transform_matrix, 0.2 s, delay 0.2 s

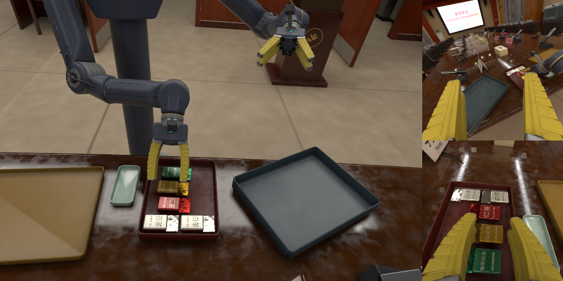R 707 94 838, 74 -16 -66, -21 -98 0, 65. L 528 449 1086, 87 -45 -20, -48 -87 -11, 110. Camera 1220 64 1426, -73 20 -65, 20 98 8
right matrix: 0.640 -0.213 0.738 0.707 -0.142 -0.977 -0.158 0.094 0.755 -0.004 -0.656 0.838; gripper: 0.065
left matrix: 0.125 -0.475 0.871 0.528 -0.192 -0.873 -0.448 0.449 0.973 -0.111 -0.200 1.086; gripper: 0.110

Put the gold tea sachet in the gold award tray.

right matrix: 0.641 -0.212 0.737 0.707 -0.141 -0.977 -0.158 0.093 0.754 -0.003 -0.657 0.810; gripper: 0.064
